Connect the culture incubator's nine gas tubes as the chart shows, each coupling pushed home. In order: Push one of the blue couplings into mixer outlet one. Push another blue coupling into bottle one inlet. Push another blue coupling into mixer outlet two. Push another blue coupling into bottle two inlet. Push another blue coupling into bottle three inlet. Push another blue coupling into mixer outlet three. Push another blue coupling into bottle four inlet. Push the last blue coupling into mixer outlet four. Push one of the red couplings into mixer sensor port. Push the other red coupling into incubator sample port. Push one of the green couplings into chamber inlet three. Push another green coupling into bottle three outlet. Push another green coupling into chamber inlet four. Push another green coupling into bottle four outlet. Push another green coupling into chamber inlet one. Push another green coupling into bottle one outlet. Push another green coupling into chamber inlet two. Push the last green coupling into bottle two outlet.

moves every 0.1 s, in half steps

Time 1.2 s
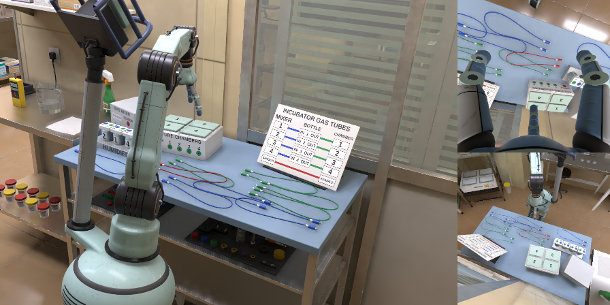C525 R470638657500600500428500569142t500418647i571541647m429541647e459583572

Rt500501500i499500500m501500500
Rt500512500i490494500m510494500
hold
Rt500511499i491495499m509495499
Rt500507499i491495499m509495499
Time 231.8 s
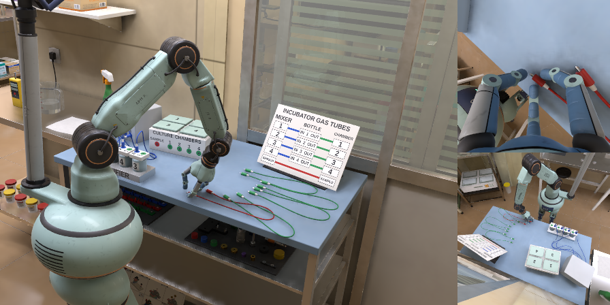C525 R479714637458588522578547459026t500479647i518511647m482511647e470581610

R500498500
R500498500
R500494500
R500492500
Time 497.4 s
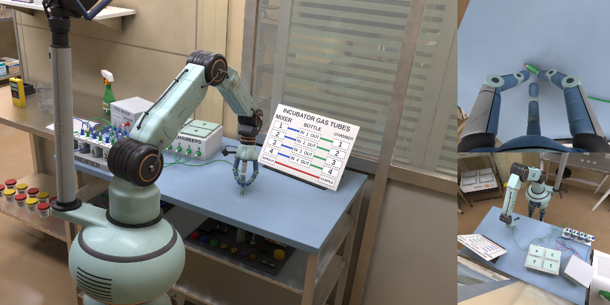C525 R529708646495597474518526595017t500483646i514508646m486508646e491590612

R500496500t500492501i508505501m492505501
R500484500
R499474499t500494500
R499472499
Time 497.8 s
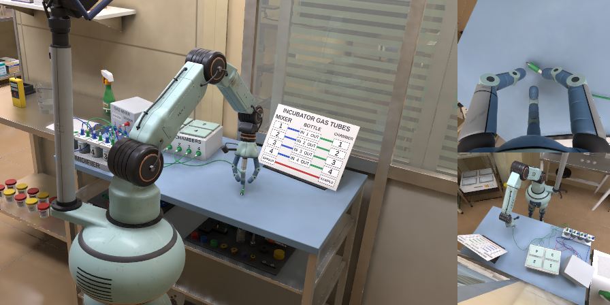C525 R529704646495597474518526595032t500476647i521512646m479512646e490589611

R500474500
R501480501
R501488501
hold
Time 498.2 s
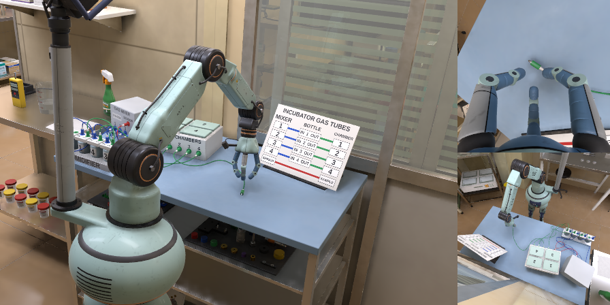C525 R529700646495597474518526595034t500475647i522513646m479512646e489586609

hold
Rt500505500i496498500m504498500
hold
Rt500505500m504498500
Rt500503500i496498500m504498500
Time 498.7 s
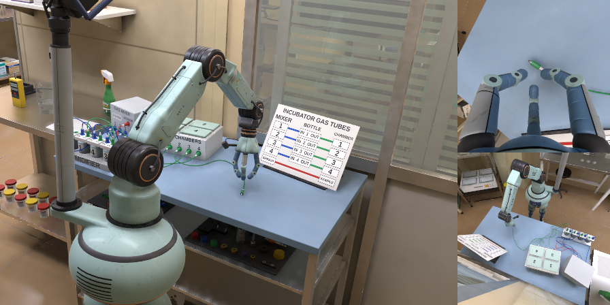C525 R529700646495597474518526595026t500480647i518511646m482511646e489586609

Rt500503499i497498499m504498499
Rt500501500i499499500m502499500
Rt500504499i496497498m504497498
R500502500t500500501i499499501m500500501
R500508500t500503499i496497498m504497498
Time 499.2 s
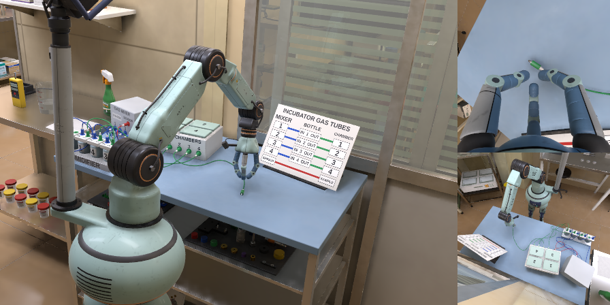C525 R529701646495597474518526595017t500484646i515508645m486508646e489586609

R500520500t500498501i501501501m498501501
R500530500
R500532500
R500526500t500499500
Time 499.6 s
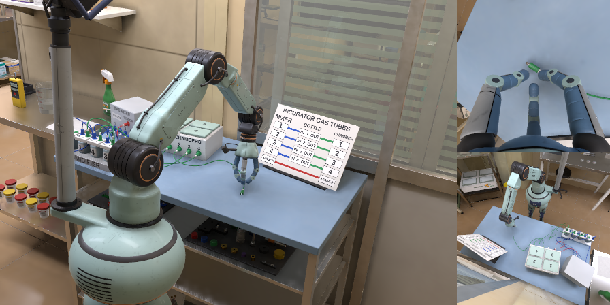C525 R529706646495596474518526595019t500482647i515509646m485509646e491589611

R499514499
hold
hold
hold
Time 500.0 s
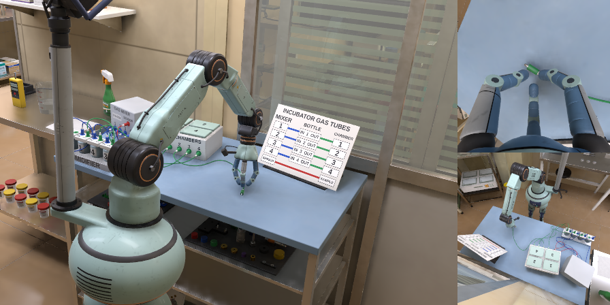C525 R529708646495597474518526595020t500482647i515509646m485509646e491590612

R500504500500498500500
R499508499
R499510496500498500500
R499510496500496500500
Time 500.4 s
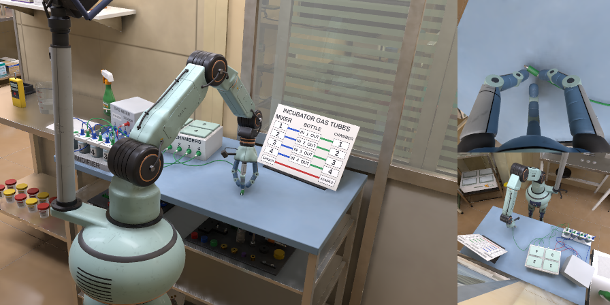C525 R529710645496597474517526595020t500482647i515509646m485509646e491591612

R499510496
R497512497500498500500
R497512497500498500500
R499510496
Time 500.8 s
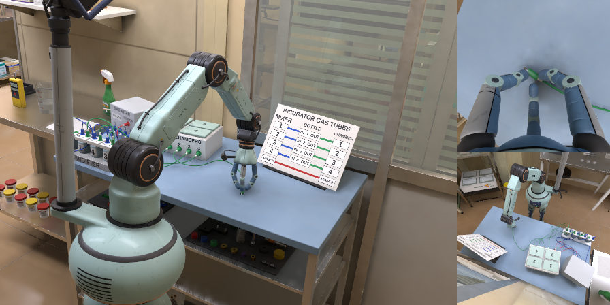C525 R528712645496597474515526595020t500482647i515509646m485509646e491591612

R500508497500498500500
R500506500
R500506500
R500508500
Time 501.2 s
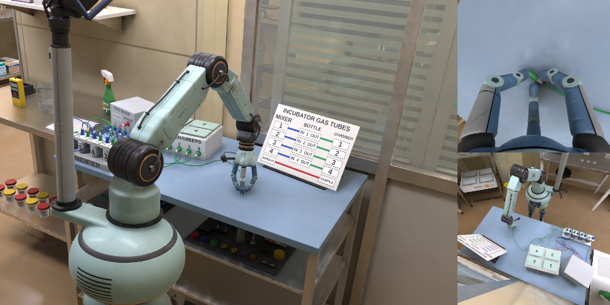C525 R528713644496597474514526595020t500482647i515509646m485509646e492592613

R500508500
R500506500
R500500500
hold
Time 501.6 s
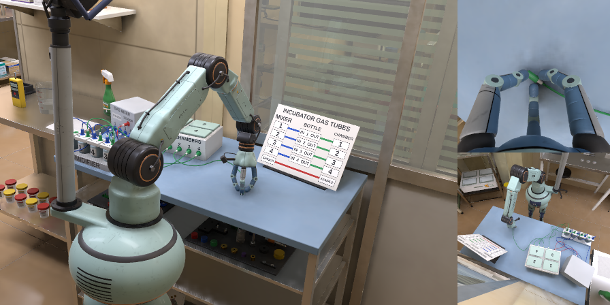C525 R528714644496596474514526595020t500482646i515509646m485509646e492593613

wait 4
R500504500t500501500
R500508500
hold
R500506500
